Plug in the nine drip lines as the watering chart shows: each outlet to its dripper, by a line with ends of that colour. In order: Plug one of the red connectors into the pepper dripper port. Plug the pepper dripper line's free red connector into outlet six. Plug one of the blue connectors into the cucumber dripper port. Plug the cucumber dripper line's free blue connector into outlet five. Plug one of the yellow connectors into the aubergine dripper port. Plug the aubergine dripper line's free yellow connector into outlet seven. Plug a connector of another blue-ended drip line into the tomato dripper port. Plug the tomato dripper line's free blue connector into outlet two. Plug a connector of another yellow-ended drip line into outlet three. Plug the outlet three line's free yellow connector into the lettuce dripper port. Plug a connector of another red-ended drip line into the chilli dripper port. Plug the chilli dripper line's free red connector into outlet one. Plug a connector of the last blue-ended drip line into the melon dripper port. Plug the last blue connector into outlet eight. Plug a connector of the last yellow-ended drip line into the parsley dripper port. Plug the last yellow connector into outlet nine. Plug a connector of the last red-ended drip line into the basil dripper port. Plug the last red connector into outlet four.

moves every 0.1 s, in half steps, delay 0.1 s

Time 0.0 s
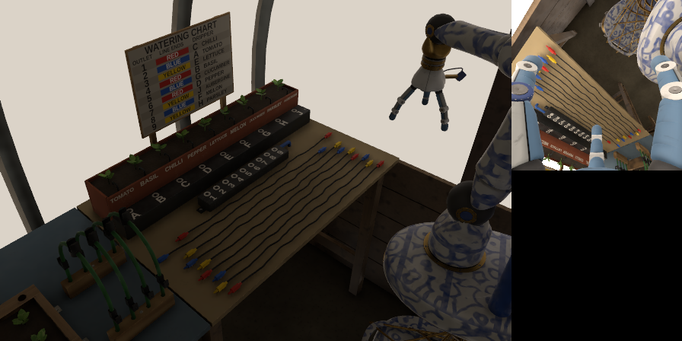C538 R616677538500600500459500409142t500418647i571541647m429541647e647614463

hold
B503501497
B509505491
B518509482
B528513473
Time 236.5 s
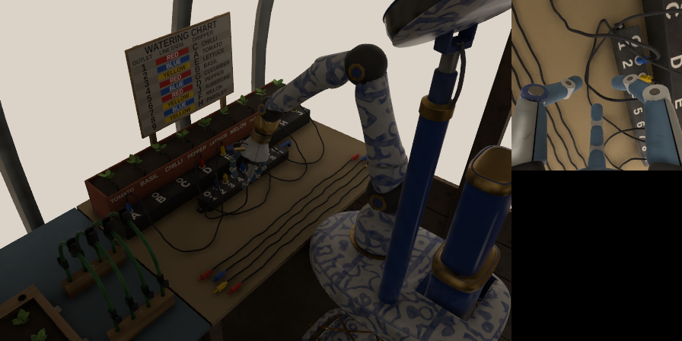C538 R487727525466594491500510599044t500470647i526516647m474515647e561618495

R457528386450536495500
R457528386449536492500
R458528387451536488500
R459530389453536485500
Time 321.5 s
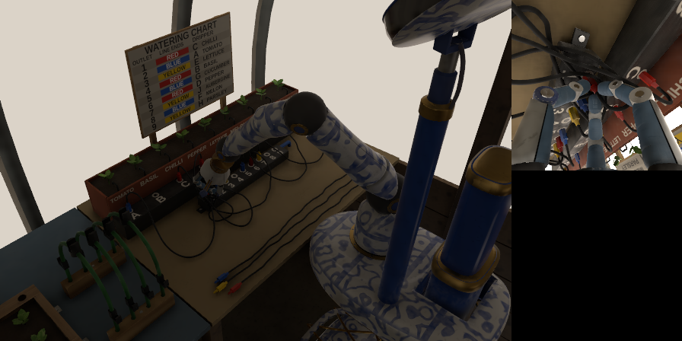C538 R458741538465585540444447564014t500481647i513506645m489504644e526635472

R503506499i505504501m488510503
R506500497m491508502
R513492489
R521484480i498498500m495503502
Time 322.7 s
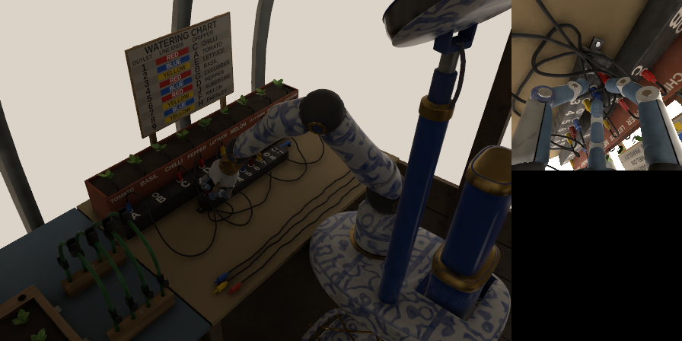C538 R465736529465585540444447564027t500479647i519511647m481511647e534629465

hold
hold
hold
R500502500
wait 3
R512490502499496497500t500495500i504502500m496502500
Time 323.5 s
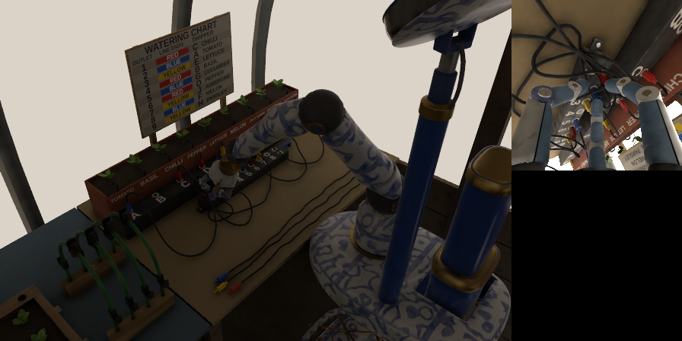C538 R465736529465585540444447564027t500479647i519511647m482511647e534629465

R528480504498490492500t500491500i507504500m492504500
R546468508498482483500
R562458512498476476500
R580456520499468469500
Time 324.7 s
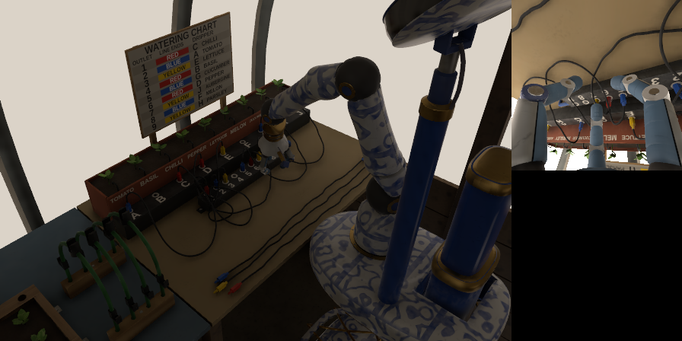C538 R514727548503595530401499511044t500470647i526515647m474515647e554618480

R601516557503470458500
R603516558501470457500
R603518558499472458500
R603518558496472459500
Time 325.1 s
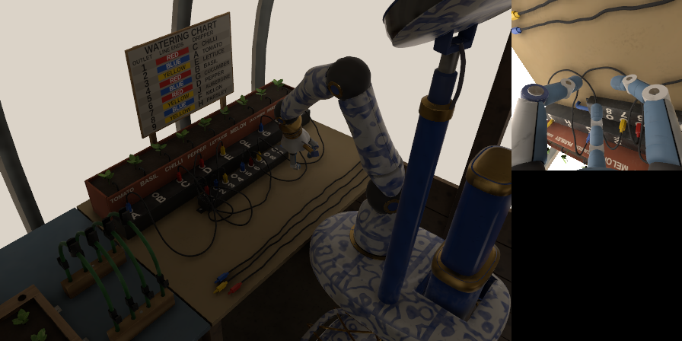C538 R537730561524590535406530487044t500470647i526515647m474515647e549620484

R603516558494472462500e460524535
R603516558491472463500
R601518557488472464500
R599520556485472466500
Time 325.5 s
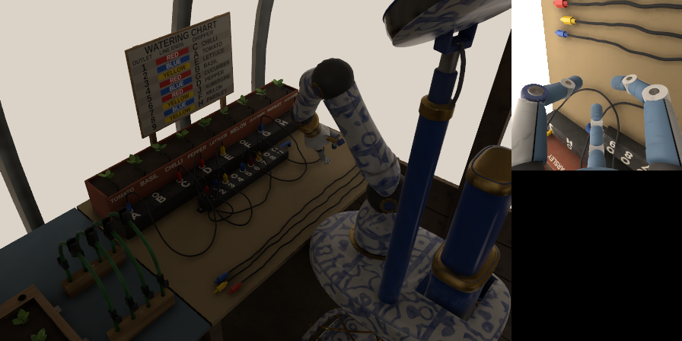C538 R560734573541583538423554466044t500470647i526515647m474515647e542625493

R597522555485474471500
R590528549483476477500
R579534543485480482500
R564536537488484489500
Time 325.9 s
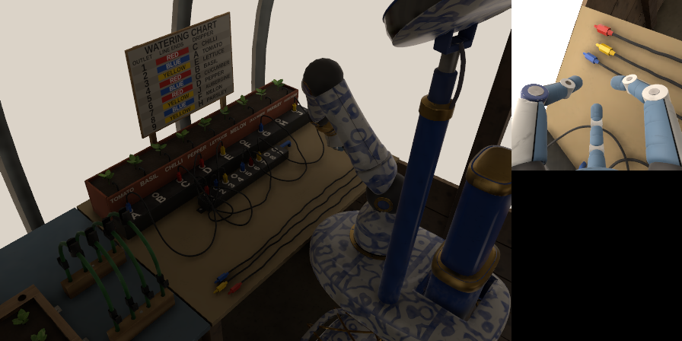C538 R581739585551578537445563445044t500470647i526515647m474515647e539631507

R549536528491488492500
R533528519491492495500
R521518512495496497500
R510508506
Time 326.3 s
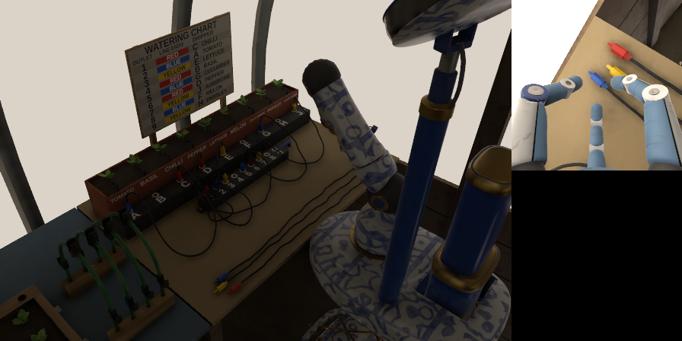C538 R592747591553577535454561435044t500470647i526515647m474515647e541637519

R502502501
hold
hold
R505508507t500503500i497498500m503498500
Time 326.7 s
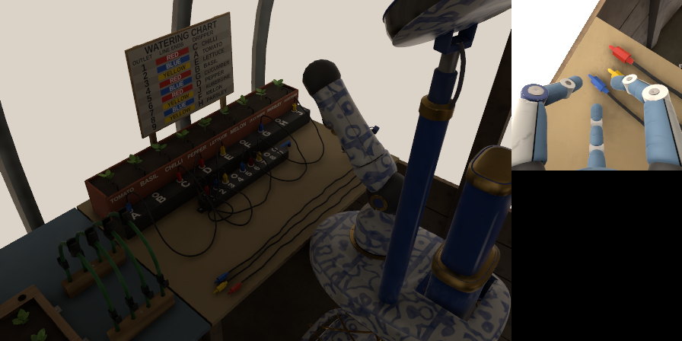C538 R593748592553577535455561435044t500470647i526515647m474515647e540638521

R512516516500498500500t500506500i495497500m505497500
R515524518
R513530514t500506500i495497500m505497500
R507526508t500505500i495497500m505497500
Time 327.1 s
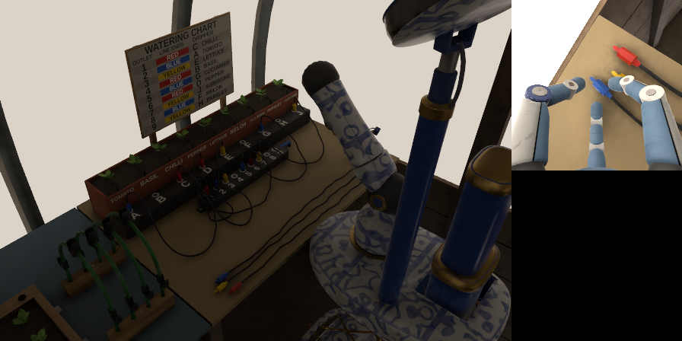C538 R595751595553577535455561434035t500475647i522513647m478513647e540641524

R502518504t500505500i495497500m505497500
Rt500505500i495498500m505498500
Rt500505500i495498500m504499500
Rt500505500i495498500m504499501
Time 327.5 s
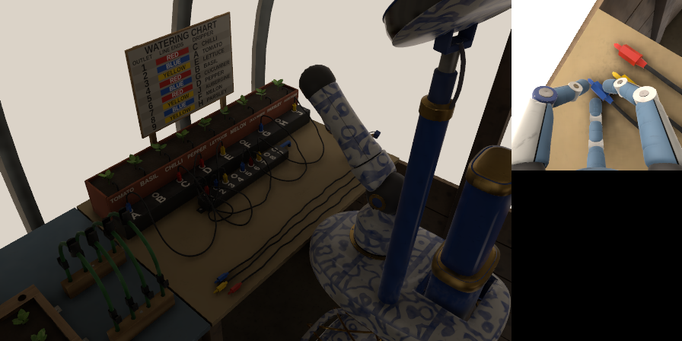C538 R596755596553577535455561434020t500481647i516508647m484507646e539645527

R500502500t500505500i495498500m504499501
R500502500t500505500i499500500m500502500
Rt500505500
Rt500505500i500501499
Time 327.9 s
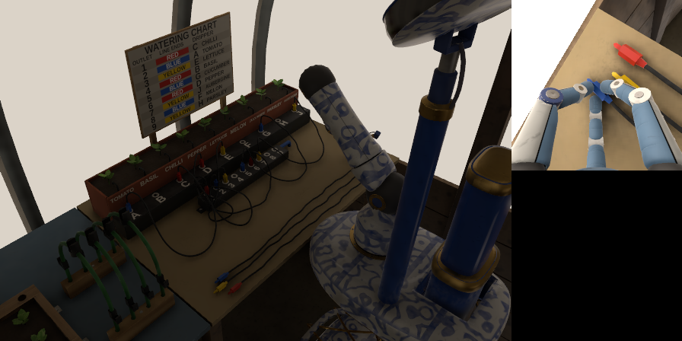C538 R596755596553577535455561434012t500487647i513506647m487506647e539645527

Rt500506499
Rt500503498i495498498m504500499
Rt500505497i490496496m508497497
Ri490495496
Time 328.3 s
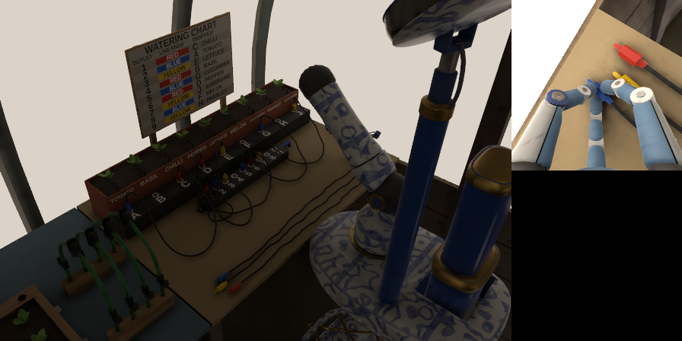C538 R596755596553577535455561434010t500491647i513507647m486507646e539645527

Rm508497497
Rt500506497i491496496
R500492500t500507496i490496495m508498496
R497482501499500502500t500508496i488495494m509498496
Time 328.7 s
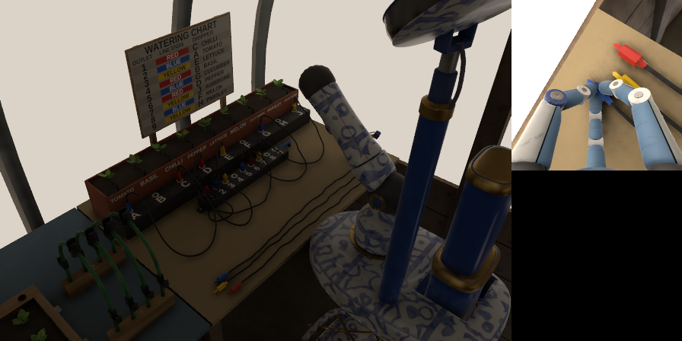C538 R596755596553577535455561434007t500491646i512505646m488504645e539645527

R490468506503504506500i488496494m511497495
R480456514505508512500t500506497i488495493m512496494
R466446524509512521500i487495493m513496493
R452440532514516528500t500507496i486493491m513494492
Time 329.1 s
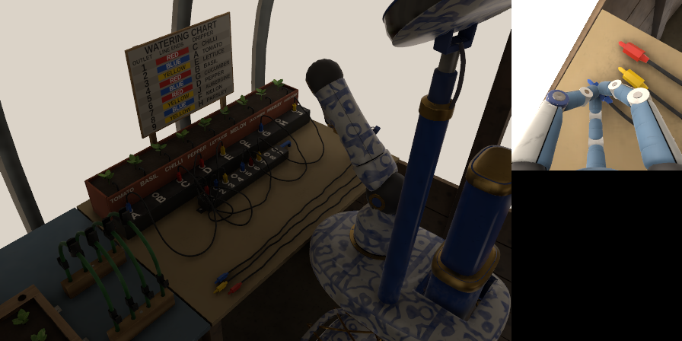C538 R594749597550579535451560437003t500496644i510504646m488505646e545638525

R439440539519520536500i485493491m514494492
R433442545522524542500t500508495i484492490m515493491
R430442546522524547500t500509495i483492489m516493490
R430444543522524550500t500509494i482491488m517492489
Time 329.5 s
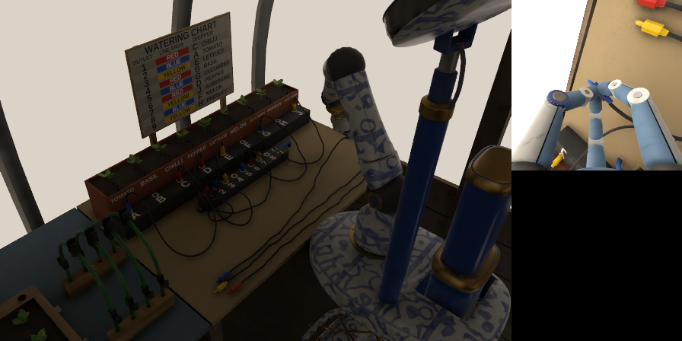C538 R580736606534585540428551454002t500496644i511504646m488505645e556629520

R426448534524524551500t500510494i481491488m518491489
R418456523521526551500t500511494i480490487m519491488
R407466505521526553500t500511493i479490486m520491487
R399474491518526554500
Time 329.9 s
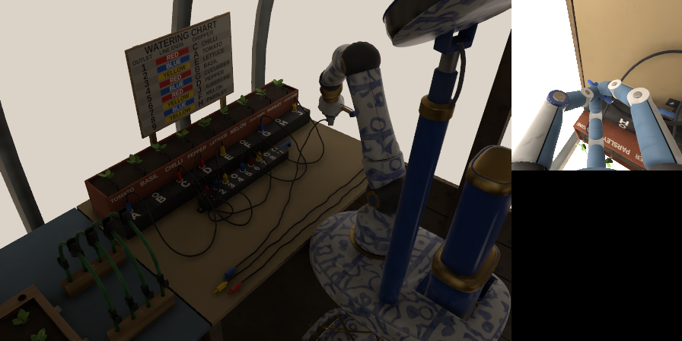C538 R563724614510586550406525477002t500497644i511504646m489505646e563624516

R391480477513526554500
R387486468511524554500
R384488466508524555500
R386488465502524557500
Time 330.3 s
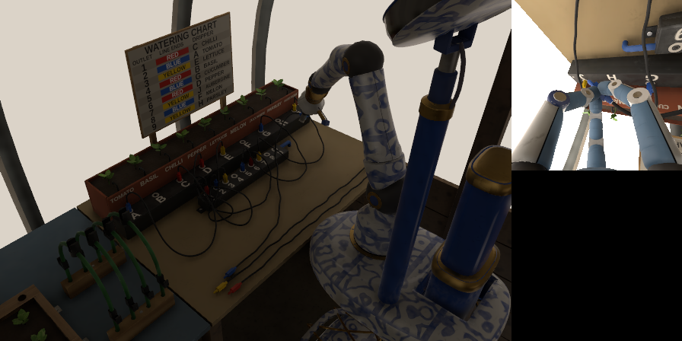C538 R538719610488579560401486498002t500498643i511504646m489505646e563621509

R385488464497524554500
R385488467494522552500
R389492469491518552500
R399498475488518549500
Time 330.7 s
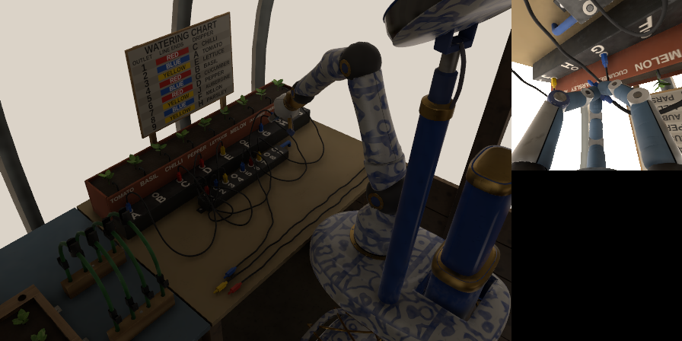C538 R512716603469571564416448516002t500498643i511504646m489505645e560621506

R415516484487514543500
R429536492485512539500
R454550508483508534500e531540587
R471562515482504527500e540550596
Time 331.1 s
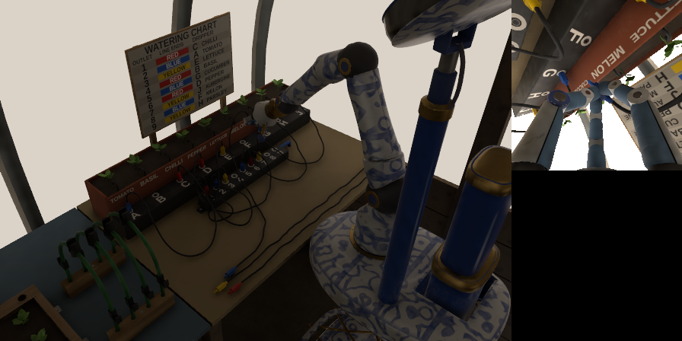C538 R493720599454564562441426532001t500498643i511504646m489505645e561625515

R482560515484500521500
R489550512488498514500
R495534509492496507500
R499520506494496503500
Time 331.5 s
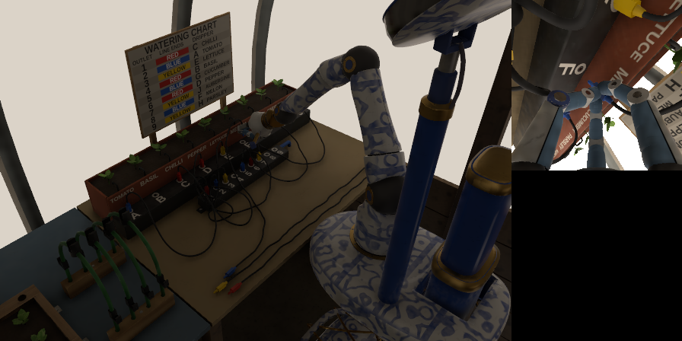C538 R487732601446563555453423543001t500498643i511504646m489505645e567635532

R501510503t500507496i482492489m517492490
Rt500505497i485494491m514494492
hold
hold
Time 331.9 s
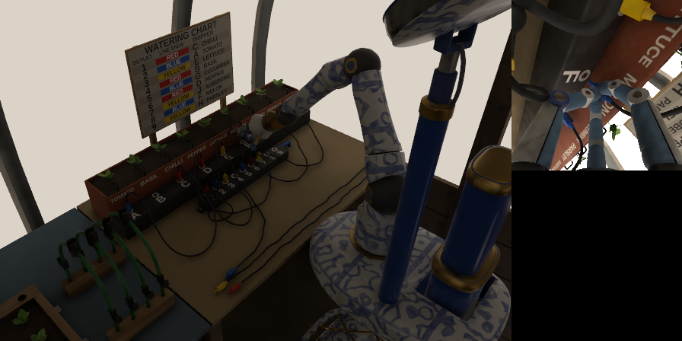C538 R487735602444564552453423544001t500498643i511504646m489505646e569637535

hold
hold
R500500500496500500500
R499502502490500501500
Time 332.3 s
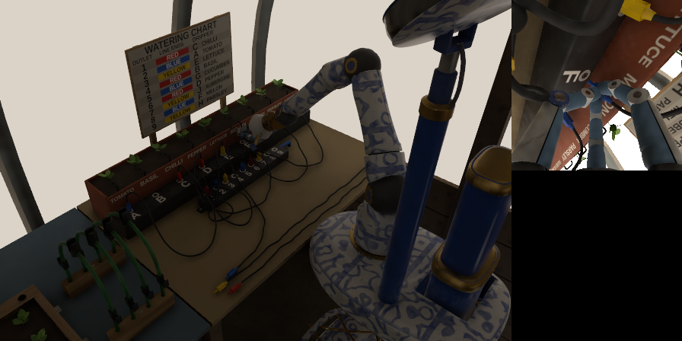C538 R487735602444564552453423544001t500498643i511504646m489505646e569637535

R499504502487500502500
R501506503487500502500
R501508503490500501500
R499510502
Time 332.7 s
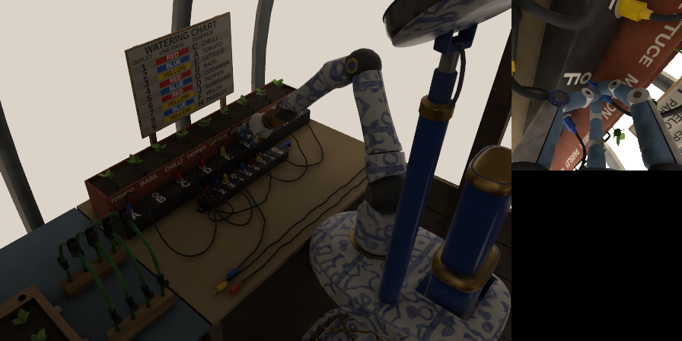C538 R487736602444568547454427551001t500498643i511504646m489505646e570638536

R500508500
R500506500
R500504500
Rt500507496i482492489m516492490
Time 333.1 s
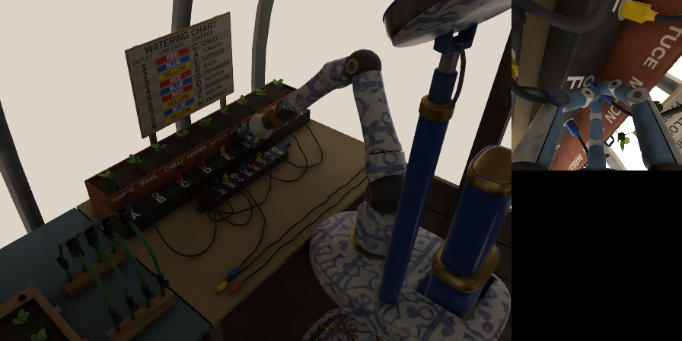C538 R487737602443569545454428552001t500498643i511504646m489505646e570639537

Rt500508495i480491488m518491489
Rt500510494i479490486m520490487
hold
R500506500
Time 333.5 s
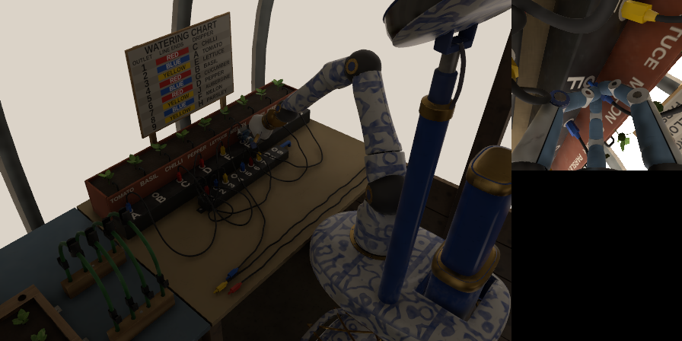C538 R487737602443569545454428552001t500498643i511504646m489505646e570639537

R500512500
R500514500
R500514500
R500514500
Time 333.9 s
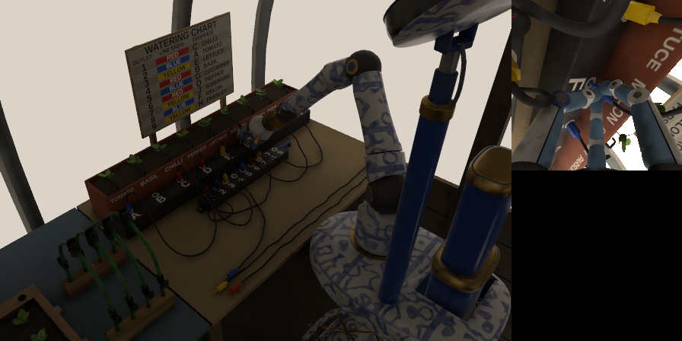C538 R487738602443569545454428552001t500500642i511505646m489506646e570640538

hold
hold
R500504500
R500500500499500497500t500502498i484493490m514492491
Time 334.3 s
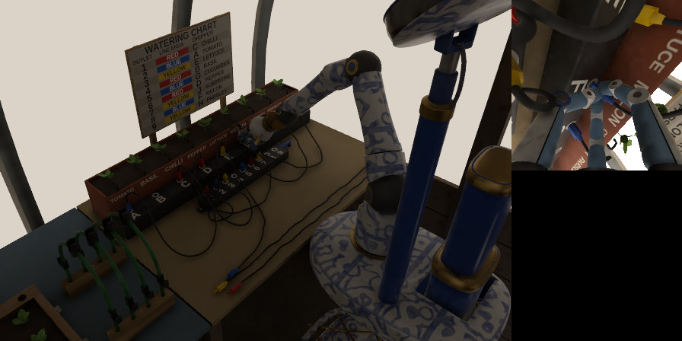C538 R487739602443569545454428552000t500500642i511504646m489506646e570640539

R500496500497500494500t500491502i495499497m504498497
R501490498495498488500t500484504i504504500m496503500
R500476500492498482500t500483504i505506501m495504501
R496464502489500475500t500486503i505507501m495505502
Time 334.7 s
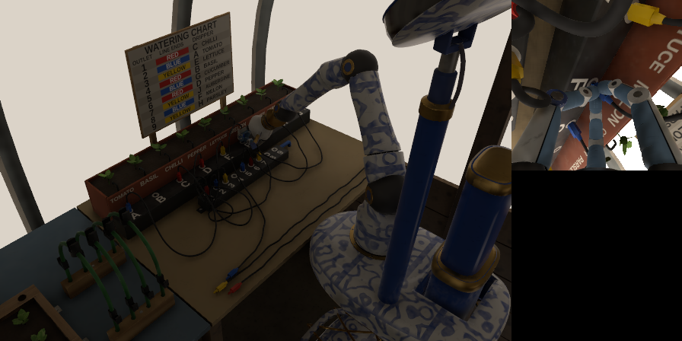C538 R487738602446572543450431553006t500492644i512504646m488505645e567638536

R491472504489500475500t500491502i504505501m497502501
R492486507492500477500t500494501i501501500
R496496507494500485500t500501500
R496500502498500495500t500504499m501500500
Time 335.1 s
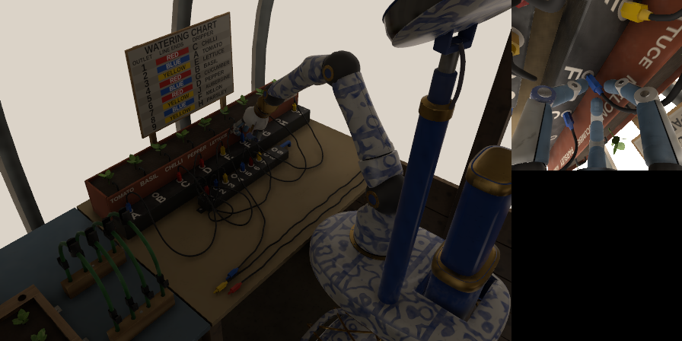C538 R486733603459584537439445557024t500478647i517510647m484509647e552635526

R500500500i499499500
hold
Rt500501500
Ri494496499m507496498
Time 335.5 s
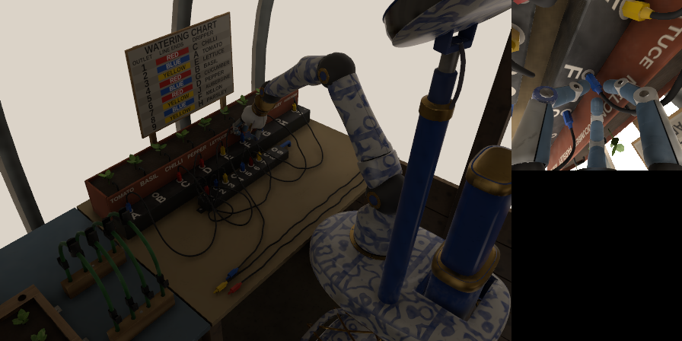C538 R486733603461585536438447558021t500481646i516509647m485509647e550636525

Ri490494495m510494495
Ri490494495m510494495
Ri490494494m509494494
Ri490496494m510495494
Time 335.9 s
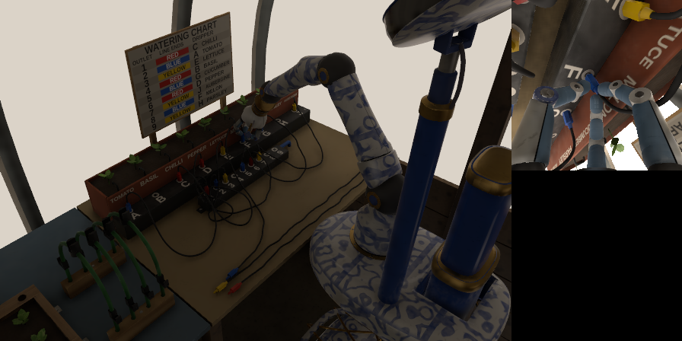C538 R486733603461585536438447558010t500482647i510504644m491504644e550636525

Ri490497494
Ri490498495m509497495
Rm509498495
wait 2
R500514500
R499526502
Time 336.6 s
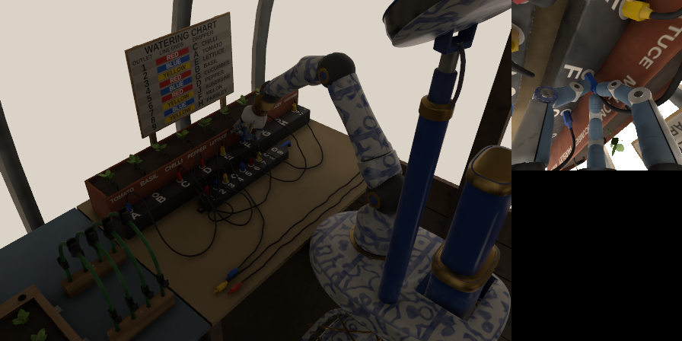C538 R486733603461585536438447558009t500482647i509503643m492503643e550636525

R500532500
R500536500
R500534500i492497496
R501532498m505497498
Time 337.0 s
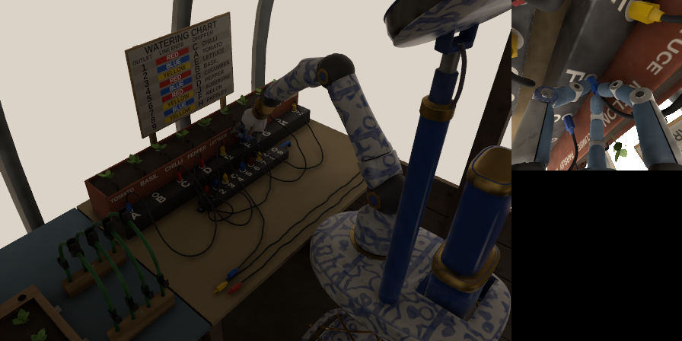C538 R486736603461584537438446557010t500482647i510505643m492505642e550637527

R497532501
hold
R495530504
R495530504
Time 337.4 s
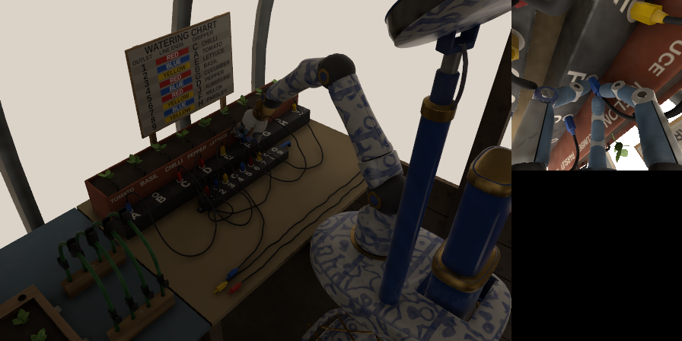C538 R486737603460584538439445557012t500482647i510507643m491507641e550637527

R495530504
R495528504
R495518504
R496506502
R497494501
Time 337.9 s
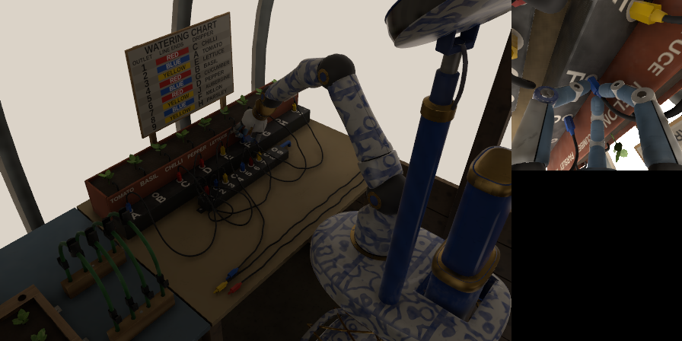C538 R486737603461584537438446557011t500482647i510506643m491506641e550637527

R499486502
R499488502i492498497
Ri493500497
Rm505500498
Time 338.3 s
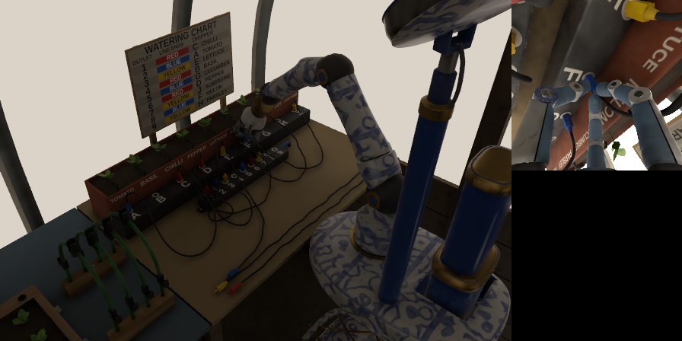C538 R485735603461585536438447558009t500482647i509502643m491503642e550637526

hold
Rm505499498
hold
R502496501
hold
R502496501
Ri493500497
Ri494499497m504499498
hold
R501498498t500495500i512511504m487512505
R501500498t500490500i519516504m479517505
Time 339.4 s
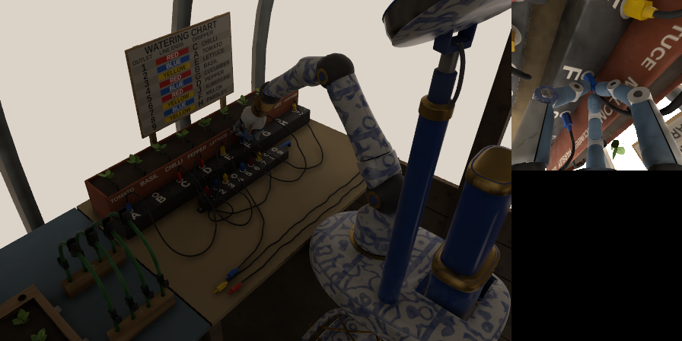C538 R485735604461585536438447558008t500482647i510502643m491501642e550637526

R501502498t500489500i523519503m477518504
R502506497i519514501m489507501
R506502494i513509499m498501499
R509494492m502498500
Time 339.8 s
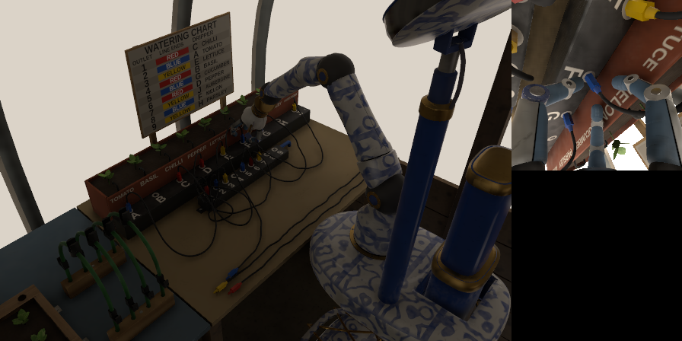C538 R486735603461585536438447558048t500471647i529517647m472517647e550636526

R517486482i503503500
R528480470498502499500i499500500
R538476453494506499500i495497501
R545472433488510500500i493495501
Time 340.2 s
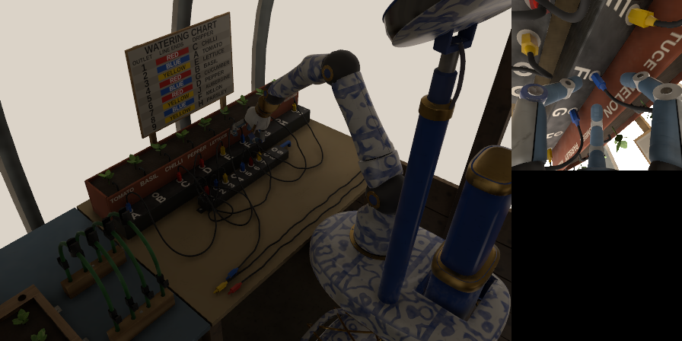C538 R490732599462585536438447558053t500470647i535522646m473515647e553632523

R548472415481518501500i492494500
R552474401472524500500i494495500
R548478391465528501500
R544482389461532503500
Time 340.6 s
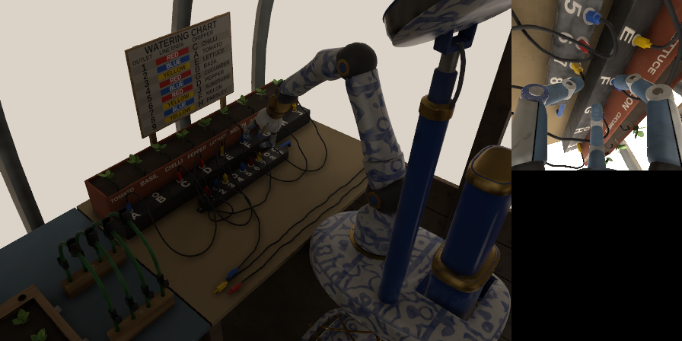C538 R500726581465589529447455572045t500471646i528517647m474515647e561622509

R531488389459532504500
R514496386458532506500
R496506385456532505500
R480514385451532505500
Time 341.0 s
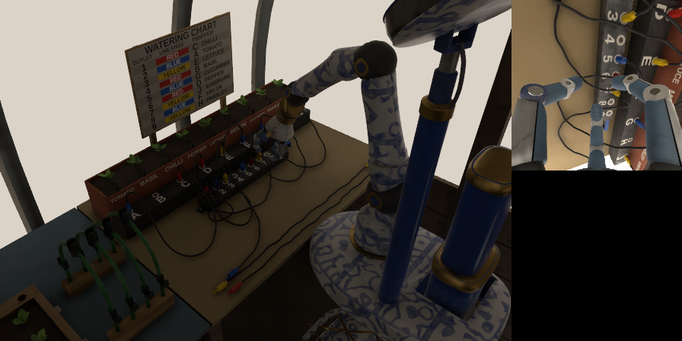C538 R507724555466593511469478593045t500470646i526516647m474515647e568616497

R469520384450534504500
R465522384449534501500
R466522382448534498500
R466524382447534495500
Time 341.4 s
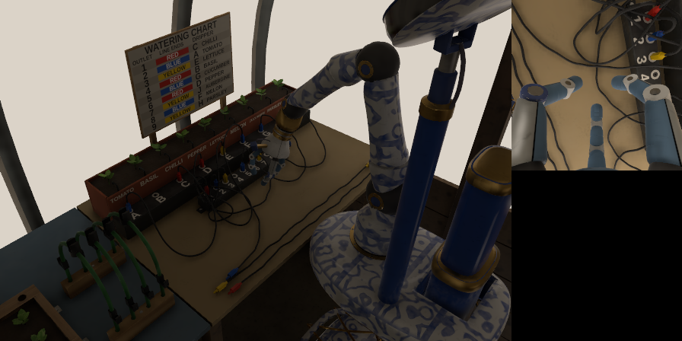C538 R502728529464592486495513599045t500470646i526516647m474515647e567616494

R463524383449536492500
R463522383450536488500
R465524384452538484500
R464526385455538482500
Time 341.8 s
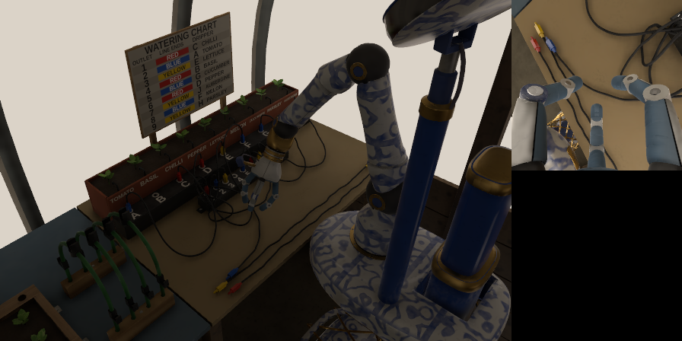C538 R495733502463585463523547585045t500470646i526516647m474515647e561617496

R468530390461536480500
R469536400468532480500
R474540416474524481500
R480540434482518483500
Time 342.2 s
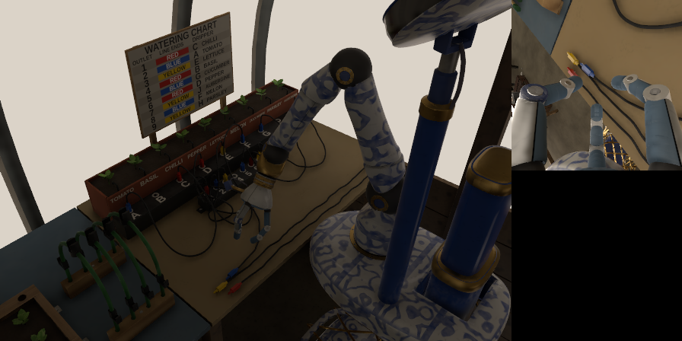C538 R488739478463578449552562559045t500470646i526516647m474515647e552621498

R485532453492512486500
R491522467496508491500
R494514483
R497506494498502499500
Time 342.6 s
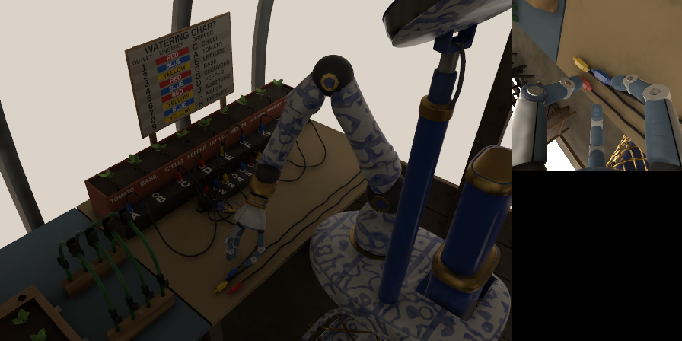C538 R485746466467577446564560547045t500470646i526516647m474515647e543626499

hold
hold
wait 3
R499502502
hold
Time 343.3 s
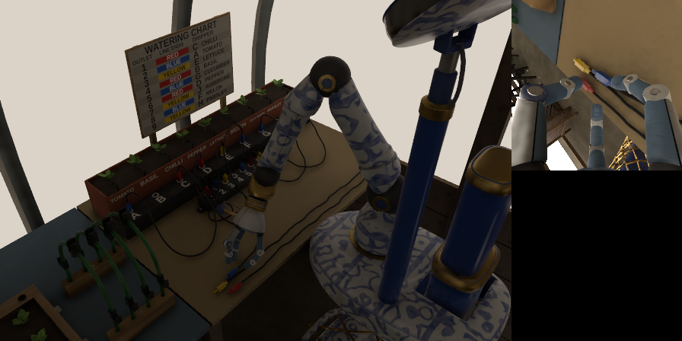C538 R484747466466577446565561546045t500470646i526516647m474515647e542626499

hold
hold
R494506494500492500500t500503500i497498500m503498500
R486514488500486500500t500505500i495497500m505497500
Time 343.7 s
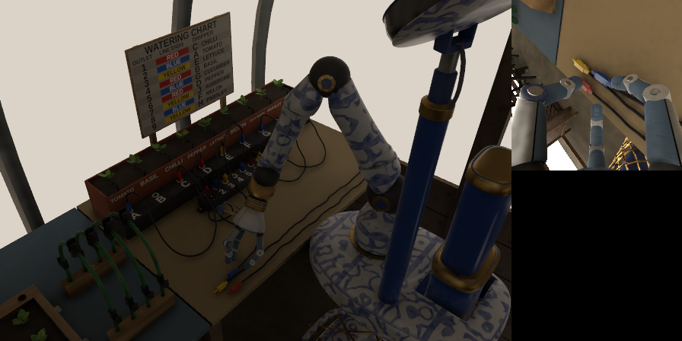C538 R484747466466577446565561546045t500470646i526516647m474515647e542626499

R485522487500486500500
R488526489500488500500t500505500i495497500m505497500
R494522494500492500500t500505500i495497500m505497500
R498516499t500505500i495497500m505497500
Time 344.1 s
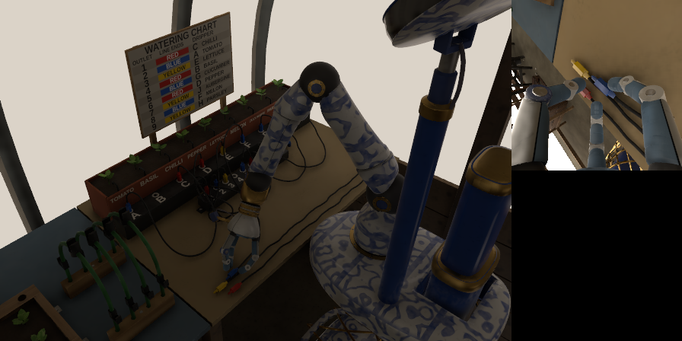C538 R481752463472577443560561553034t500475646i521513647m478512647e536631501

R500508500t500505500i495497500m505497500
Rt500505500i495498500m505497500
Rt500505500i495498500m505497500
Rt500505500i495498500m505497500
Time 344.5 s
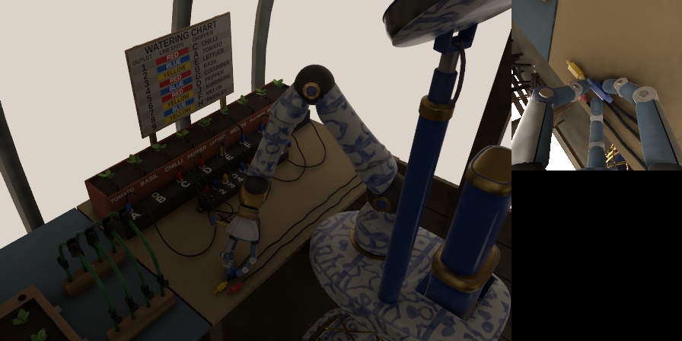C538 R481754463473577443559560554020t500482647i515508647m484509647e534633502

Rt500505500i495497500m506497500
Rt500505500i500500499m501500499
Rt500505500
Rt500505500i500501499
